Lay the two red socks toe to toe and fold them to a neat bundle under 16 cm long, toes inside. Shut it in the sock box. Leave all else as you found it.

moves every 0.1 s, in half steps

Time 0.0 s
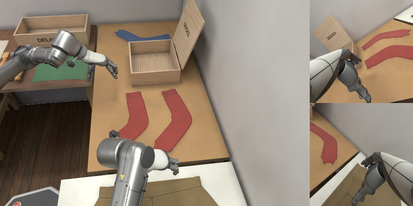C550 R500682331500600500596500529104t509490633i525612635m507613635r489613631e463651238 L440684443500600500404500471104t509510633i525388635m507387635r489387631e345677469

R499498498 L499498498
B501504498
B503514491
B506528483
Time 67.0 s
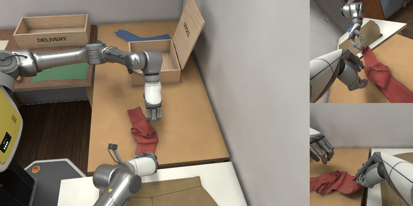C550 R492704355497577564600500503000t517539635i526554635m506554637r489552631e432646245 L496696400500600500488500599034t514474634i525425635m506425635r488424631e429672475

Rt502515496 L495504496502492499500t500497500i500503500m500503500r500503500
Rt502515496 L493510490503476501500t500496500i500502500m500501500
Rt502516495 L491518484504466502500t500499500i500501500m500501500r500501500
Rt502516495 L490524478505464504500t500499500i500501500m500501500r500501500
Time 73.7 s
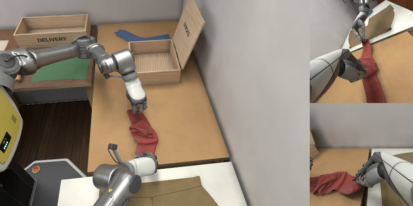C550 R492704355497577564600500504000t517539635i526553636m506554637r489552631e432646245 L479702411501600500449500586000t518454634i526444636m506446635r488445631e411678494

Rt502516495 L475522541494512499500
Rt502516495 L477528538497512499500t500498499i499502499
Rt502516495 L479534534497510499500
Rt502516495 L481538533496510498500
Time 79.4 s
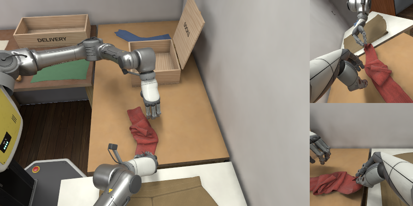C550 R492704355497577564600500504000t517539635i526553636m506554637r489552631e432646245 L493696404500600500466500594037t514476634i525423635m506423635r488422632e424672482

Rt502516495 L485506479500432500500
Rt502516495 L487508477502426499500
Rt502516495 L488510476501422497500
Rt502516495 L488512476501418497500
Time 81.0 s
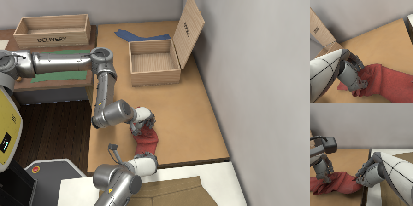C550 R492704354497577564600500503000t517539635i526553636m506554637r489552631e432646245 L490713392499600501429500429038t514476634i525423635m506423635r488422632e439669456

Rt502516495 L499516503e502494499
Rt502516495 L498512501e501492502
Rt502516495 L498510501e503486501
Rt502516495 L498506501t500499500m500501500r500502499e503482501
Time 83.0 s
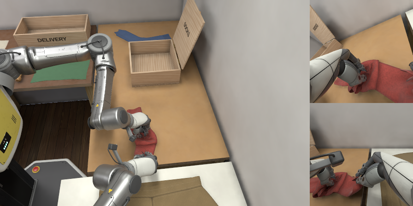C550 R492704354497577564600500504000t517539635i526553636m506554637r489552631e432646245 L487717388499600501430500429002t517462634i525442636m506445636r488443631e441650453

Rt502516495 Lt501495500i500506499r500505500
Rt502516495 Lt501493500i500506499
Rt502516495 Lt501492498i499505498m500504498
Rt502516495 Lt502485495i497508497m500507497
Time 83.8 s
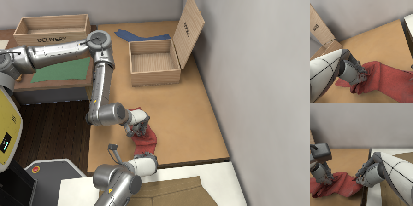C550 R492704354497577564600500504000t517539635i526553636m506554637r489552631e432646245 L486712390503600497428500431000t516462636i526448635m506446637r488448631e440648458

Rt502516495 L487458526492508491500t503479493
Rt502516495 L484460530492506491500t503479493
Rt502516495 L484466530490506492500t503479493
Rt502516495 L487474526490508492500t503479493
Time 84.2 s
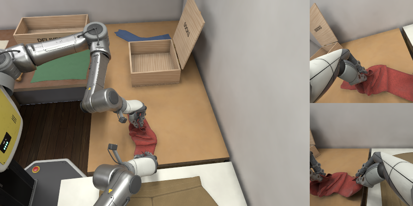C550 R492704355497577564600500504000t517539635i526553636m506554637r489552631e432646245 L484704395509599490424500435000t516462636i526448635m507446637r488448631e435645468

Rt502516495 L490484517493506493500t503479493
Rt502516495 L494492509t503479493
Rt502516495 Lt503479493
Rt502516495 Lt503479493
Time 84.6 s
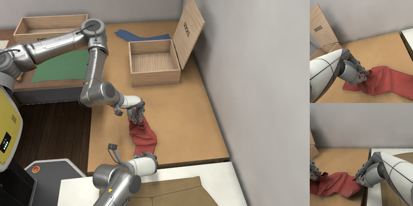C550 R492704355497577564600500503000t517539635i526553636m506554637r489552631e432646245 L483702397512598487423500437000t516462636i526448635m507446637r488448631e432645473

Rt502516495 Lt503479493
Rt502516495 L495496511498498501500t503479493e496494508
Rt502516495 L489492527498496501500t503479493e485490525
Rt502516495 L484492540495490503500t503479493e480494531
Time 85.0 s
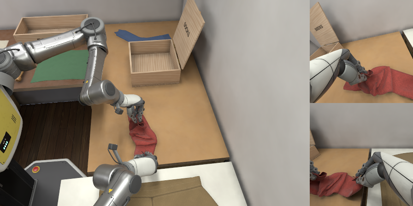C550 R492704355497577564600500504000t517539635i526553636m506554637r489552631e432646245 L482702399511598486423500436000t516462636i526448635m507446637r488448631e431644475

Rt502516495 L483494549490480507500t503479493e477498533
Rt502516495 L482496551487472509500t503479493
Rt502516495 L479506551485466510500t503479493
Rt502516495 L481512547484462511500t503479493
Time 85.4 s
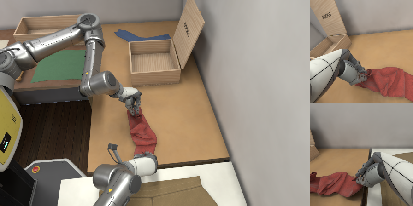C550 R492704355497577564600500504000t517539635i526553636m506554637r489552631e432646245 L478702410509597479437489423000t516462636i526448635m507446637r488448631e425644483

Rt502516495 L483522546483460514500t503479493
Rt502516495 L484528543483460514500t503479493
Rt502516495 L483534539483460514500t503479493
Rt502516495 L485536535484462511500t503479493
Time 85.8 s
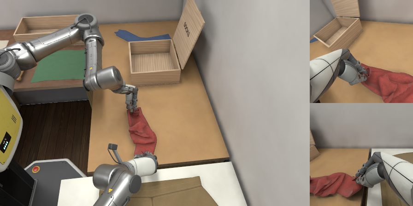C550 R492704355497577564600500504000t517539635i526553636m506554637r489552631e432646245 L475708418507595468464473411000t516462636i526448635m507446637r488448631e421648489

Rt502516495 L486538529485466510500t503479493
Rt502516495 L489534522490474510500t503479493e490518514
Rt502516495 L493526517493482507500t503479493e493510507
Rt502516495 L495516511495488503500t503479493
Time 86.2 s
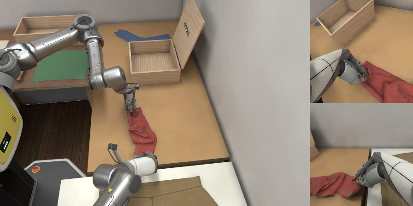C550 R492704355497577564600500503000t517539635i526553636m506554637r489552631e432646245 L473715423508592462485463408000t516462636i526448635m507446637r488448631e417651493

Rt502516495 Lt503479493
Rt502516495 Lt503479493
Rt502516495 L497498499t503479493
Rt502516495 Lt503479493
Rt502516495 Lt503479493
Rt502516495 L498498501t503479493
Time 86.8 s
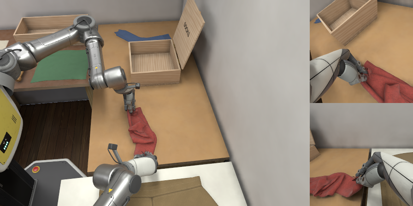C550 R492704355497577564600500503000t517539635i526553636m506554637r489552631e432646245 L473716423508592461487462408000t516462636i526448635m507446637r488448631e417652493

Rt502516495 L503500505t503479493
Rt502516495 L506502508t503479493
Rt502516495 L505502511t503479493
Rt502516495 L504502509t502480494i497508497
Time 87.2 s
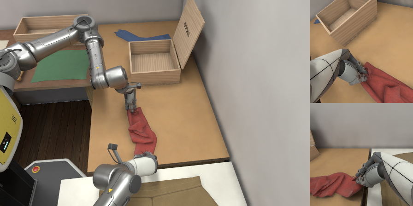C550 R492704355497577564600500503000t517539635i526553636m506554637r489552631e432646245 L474717425508592461487462408000t516462636i526448635m507446637r488448631e416652493

Rt502516495 Lt501488496i499500500m500500498r500494501
Rt502516495 L498496501t500501498i500487502m500487500r500488501
Rt502516495 Lt499510499i500481501m500483499r500476502
Rt502516495 Lt498512499i500480499m500485499r500483499
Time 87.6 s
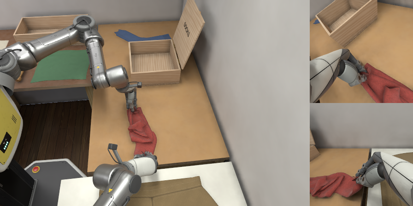C550 R492704355497577564600500503000t517539635i526553636m506554637r489552631e432646245 L474717426508592461487462408011t516463634i525439638m507435636r488436633e416652494

Rt502516495 Li499489497m500491499r500491499
Rt502516495 Lt499503500i500494499r500498499
Rt502516495
Rt502516495 Lt501496500m500501500r500502500
Rt502516495 L498492501t501493500i500504500m500505500r500505500
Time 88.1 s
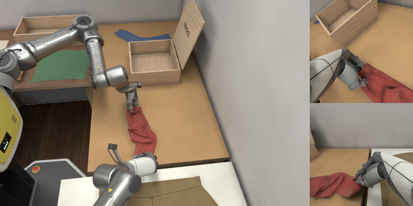C550 R492704355497577564600500503000t517539635i526553636m506554637r489552631e432646245 L474717426508592461487462408030t515472634i525426636m507426635r488426632e416652494

Rt502516495 L498482504i500506500r500506500
Rt502516495 L498468504i500506500m500505500
Rt502516495 L498458504i500502500m500501500r500504500
Rt502516495 L501452497503512498500t500494498i499503499m500502499r500505500
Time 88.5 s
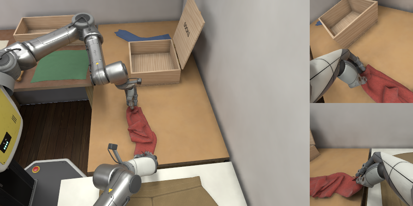C550 R492704355497577564600500504000t517539635i526553636m506554637r489552631e432646245 L474711426509592461487462408018t516466634i525432636m507432635r488433632e416649494

Rt502516495 L505450489505526497500t500501500i500501500m500501500r500501500
Rt502516495 L511454478510542493500t500497499i500503499m500502499r500502500
Rt502516495 L514462468512558489500t500493498i500505498m500503499r500503500
Rt502516495 L516472457514570488500t501488497i499507498m500503499r500501500e513484486
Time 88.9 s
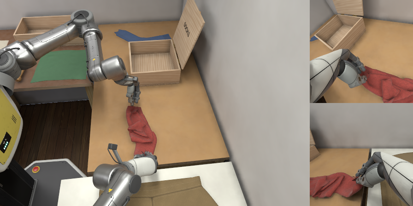C550 R492704355497577564600500503000t517539635i526553636m506554637r489552631e432646245 L476702422502594466459469414011t517462633i525436634m507434634r488436632e417644493

Rt502516495 L517480451515576487500t500491498r500497500
Rt502516495 L515490448517582486500t498508502i500495502m500498501
Rt502516495 L515498448516586484500t498511503
Rt502516495 L513506452516586484500
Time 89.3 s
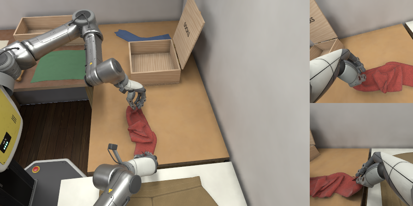C550 R492704355497577564600500503000t517539635i526553636m506554637r489552631e432646245 L480699412494598479415484450012t517462633i524435635m507434635r488433632e419643490

Rt502516495 L511510456516584484500e504508495
Rt502516495 L507508461514578485500
Rt502516495 L504506468513572486500
Rt502516495 L503506476512564489500
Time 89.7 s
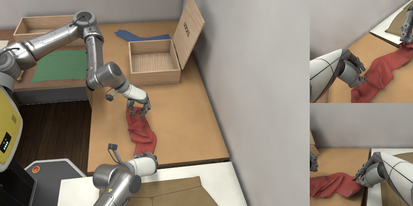C550 R492704355497577564600500503000t517539635i526553636m506554637r489552631e432646245 L482701404496600495400496505016t516465634i524433635m507433635r488433632e420644490

Rt502516495 L503504483509554492500
Rt502516495 L500502490504534495500
Rt502516495 L498500497501514497500
Rt502516495
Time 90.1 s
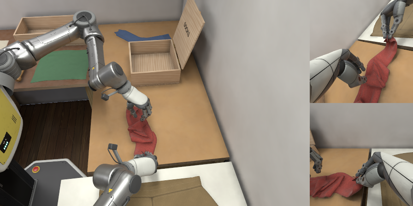C550 R492704355497577564600500503000t517539635i526553636m506554637r489552631e432646245 L483702402500600500405500531016t516465634i524433635m507433635r488433632e419645490

Rt502516495
Rt502516495 L498500501
Rt502516495 L499510498
Rt502516495 L498524497
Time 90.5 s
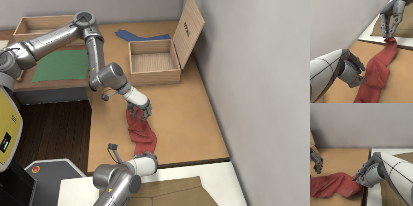C550 R492704355498577564600500503000t517539635i526553636m506554637r489552631e432646245 L483704401500600500405500531016t516465634i524433635m507433635r488433632e419645490

Rt502516495 L498538497
Rt502516495 L498546497e507530495
Rt502516495 L496546498e507530495
Rt502516495 L496544498e507530495
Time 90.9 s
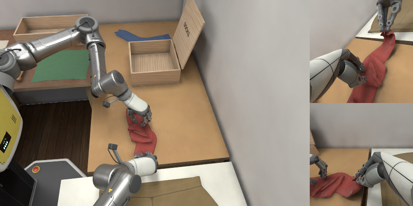C550 R492704355497577564600500503000t517539635i526553636m506554637r489552631e432646245 L483713401500600500405500531016t516465634i524433635m507433635r488433632e420651490

Rt502516495 L496534498
Rt502516495 L497524499500498500500
Rt502516495 L497510507500486500500
Rt502516495 L497504517500472500500
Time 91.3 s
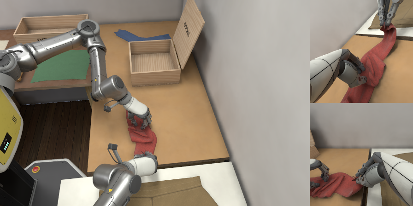C550 R492704355498577564600500503000t517539635i526553636m506554637r489552631e432646245 L483718402499600500403499524016t516465634i524433635m507433635r488433632e421655489

Rt502516495 L498500521499464498500
Rt502516495 L496500522499462498500
Rt502516495 L496502522500462500500
Rt502516495 L497502524501460502500
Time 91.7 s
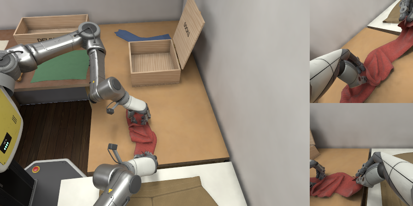C550 R492704355497577564600500503000t517539635i526553636m506554637r489552631e432646245 L482718406500600499400500496016t516465634i524433635m507433635r488433632e421658489

Rt502516495 L499500523502460499500
Rt502516495 L499498523502462499500t500501500e513500484
Rt502516495 L498500521500462500500
Rt502516495 L498498518500462500500
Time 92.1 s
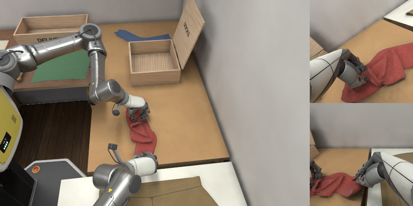C550 R492704355497577564600500504000t517539635i526553636m506554637r489552631e432646245 L482718411500600498405500468017t516466634i524433635m507433635r488433632e423659486

Rt502516495 L496486512503474501500
Rt502516495 L497468507503490501500
Rt502516495 L496452508
Rt502516495 L495442513
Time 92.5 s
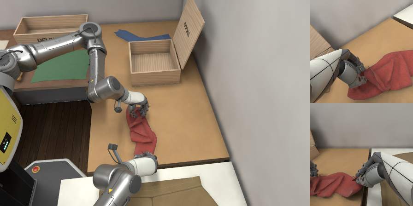C550 R492704355497577564600500504000t517539635i526553636m506554637r489552631e432646245 L482711413500600499408500460017t516466634i524433635m507433635r488433632e423656486

Rt502516495 L491440518e489460515
Rt502516495 L489446520e487460516
Rt502516495 L489456520
Rt502516495 L491468516
